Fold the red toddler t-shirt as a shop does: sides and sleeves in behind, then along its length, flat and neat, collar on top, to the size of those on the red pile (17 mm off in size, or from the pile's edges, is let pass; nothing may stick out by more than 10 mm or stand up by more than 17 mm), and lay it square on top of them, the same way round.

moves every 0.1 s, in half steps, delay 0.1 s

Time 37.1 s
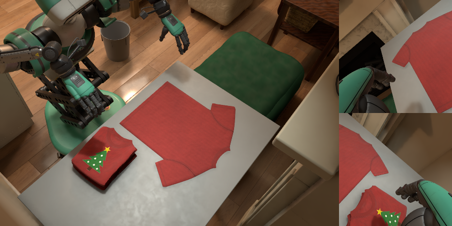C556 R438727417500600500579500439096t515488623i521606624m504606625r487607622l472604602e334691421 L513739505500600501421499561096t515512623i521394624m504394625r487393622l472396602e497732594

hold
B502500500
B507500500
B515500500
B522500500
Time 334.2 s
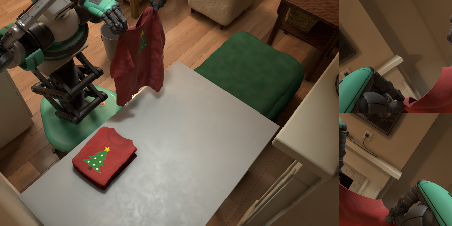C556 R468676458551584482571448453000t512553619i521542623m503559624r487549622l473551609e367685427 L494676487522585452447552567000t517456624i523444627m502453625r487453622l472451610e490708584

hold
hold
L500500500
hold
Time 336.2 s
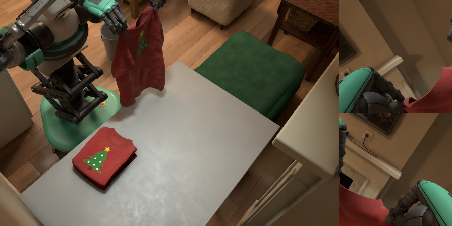C556 R468676458551584482571448453000t512553619i521542623m503559624r487549622l473551609e367685427 L494676487522585452447552567000t517456624i523444627m502453625r487453622l472451610e490708584

hold
hold
hold
hold
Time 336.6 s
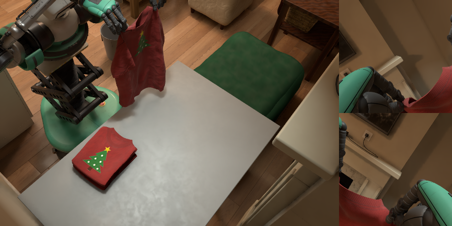C556 R468676458551584482571448453000t512553619i521542623m503559624r487549622l473551609e367685427 L494676487522585452447552567000t517456624i523444627m502453625r487453622l472451610e490708584

hold
hold
hold
hold
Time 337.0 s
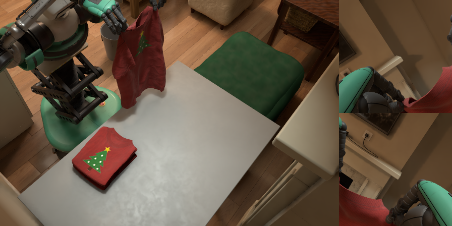C556 R468676458551584482571448453000t512553619i521542623m503559624r487549622l473551609e367685427 L494676487522585452447552567000t517456624i523444627m502453625r487453622l472451610e490708584

B495500501
B482500502
B465500503
B454499503
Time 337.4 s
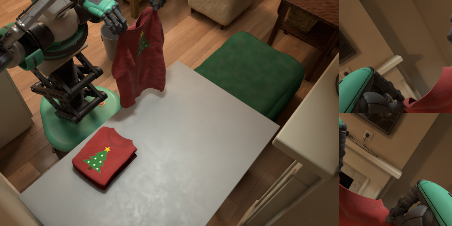C556 R466677460550585483572448453000t512553619i521542623m503559624r487549622l473551609e363685431 L493677489521585452446551567000t517456624i523444627m502453625r487453622l472451610e485708589

B452499504
B461499503
B477500502
hold
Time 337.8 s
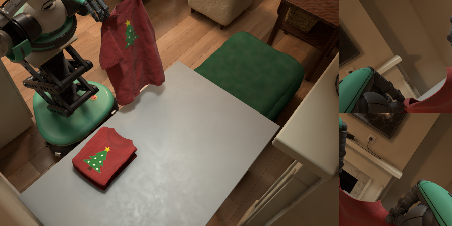C556 R449674474551584482571447455000t512553619i521542623m503559624r487549622l473551609e350685441 L475674503523584451447553566000t517456624i523444627m502453625r487453622l472451610e471708599

hold
B505500500
B510500500
B509500499
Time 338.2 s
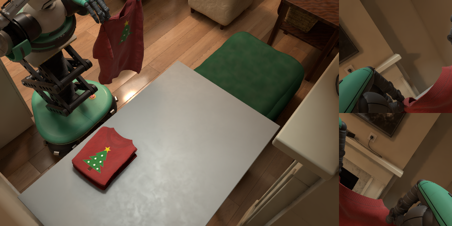C556 R452676472551585483572448454000t512553619i521542623m503559624r487549622l473551609e352685440 L478676501522585452446552566000t517456624i523444627m502453625r487453622l472451610e473708598

hold
hold
hold
hold
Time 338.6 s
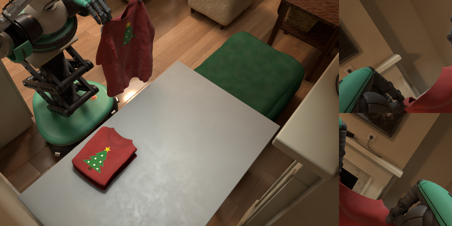C556 R453676471551585483572448454000t512553619i521542623m503559624r487549622l473551609e353685439 L480676500522585452446552567000t517456624i523444627m502453625r487453622l472451610e474708597

hold
hold
hold
hold
